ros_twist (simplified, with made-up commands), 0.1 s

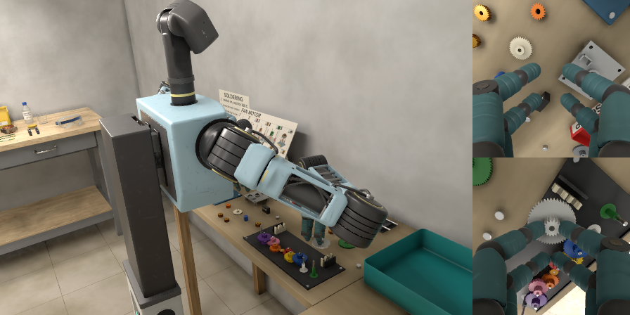R 354 -122 75, 1 0 -100, -76 -65 -1, 11, tips 19 -13 131, 19 14 131, -19 8 129, -19 -9 128. L 337 277 91, 0 -1 -100, 76 65 0, 20, tips 18 18 131, 19 -18 131, -19 -18 131, -19 18 131. Base. Camera -250 -930 727, 39 85 -36, 89 -45 -8

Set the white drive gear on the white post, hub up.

right_twist: {linear: {x: -0.195, y: 0.011, z: 0.020}, angular: {x: 0.00, y: 0.00, z: 0.00}}
right_gripper: {position: 0.000}
right_thumb: {thumb_x: 0.000, thumb_y: 0.000, thumb_z: 0.000}
right_index: {index_x: 0.000, index_y: 0.000, index_z: 0.000}
right_middle: {middle_x: 0.000, middle_y: 0.000, middle_z: 0.000}
right_ring: {ring_x: 0.000, ring_y: 0.000, ring_z: 0.000}
left_twist: {linear: {x: 0.000, y: 0.000, z: 0.000}, angular: {x: 0.00, y: 0.00, z: 0.00}}
left_gripper: {position: 0.021}
left_thumb: {thumb_x: 0.000, thumb_y: 0.000, thumb_z: 0.000}
left_index: {index_x: 0.000, index_y: 0.000, index_z: 0.000}
left_middle: {middle_x: 0.000, middle_y: 0.000, middle_z: 0.000}
left_ring: {ring_x: 0.000, ring_y: 0.000, ring_z: 0.000}
cmd_vel: {linear: {x: 0.000, y: 0.000}, angular: {z: 0.00}}
